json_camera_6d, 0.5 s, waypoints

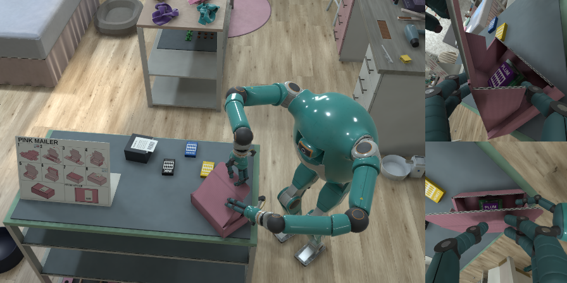R 92 154 1782, -11 74 66, 60 58 -55, 24, tips 0 -21 146, 12 21 147, -12 20 147. L 99 275 1808, -60 -16 78, 66 46 60, 78, tips 0 48 145, 12 -47 147, -12 -47 147. Base. Camera 2467, 0 -68 -73
{"right": {"position": [0.092, 0.154, 1.782], "rotation": [0.789, -0.344, 0.509, 0.605, 0.578, -0.548], "gripper": 0.024, "thumb": [0.000, -0.021, 0.146], "index": [0.012, 0.021, 0.147], "middle": [-0.012, 0.020, 0.147]}, "left": {"position": [0.099, 0.275, 1.808], "rotation": [0.452, -0.875, 0.173, 0.659, 0.458, 0.597], "gripper": 0.078, "thumb": [0.000, 0.048, 0.145], "index": [0.012, -0.047, 0.147], "middle": [-0.012, -0.047, 0.147]}, "base": [0.000, 0.000, 0.000]}

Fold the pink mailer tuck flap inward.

{"right": {"position": [0.120, 0.167, 1.827], "rotation": [0.789, -0.346, 0.508, 0.605, 0.578, -0.547], "gripper": 0.025, "thumb": [0.000, -0.022, 0.145], "index": [0.012, 0.021, 0.147], "middle": [-0.012, 0.021, 0.146]}, "left": {"position": [0.100, 0.280, 1.811], "rotation": [0.457, -0.872, 0.178, 0.655, 0.465, 0.595], "gripper": 0.084, "thumb": [0.000, 0.054, 0.145], "index": [0.012, -0.047, 0.147], "middle": [-0.012, -0.047, 0.147]}, "base": [0.000, 0.000, 0.000]}
